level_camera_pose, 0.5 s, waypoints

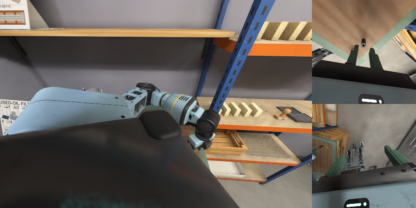R 458 115 -152, 1 100 0, 44 -1 -90, 110. L 203 507 274, 1 100 -1, 91 0 42, 30. Base. Head 64 38. Camera 597, 0 62 79, 100 0 0
R614529212501600500544499410110 L551627318501600499591500542030 B500500500 E500500

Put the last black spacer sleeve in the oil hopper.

R614529212500600500544500410110 L551642318501600500591499542030
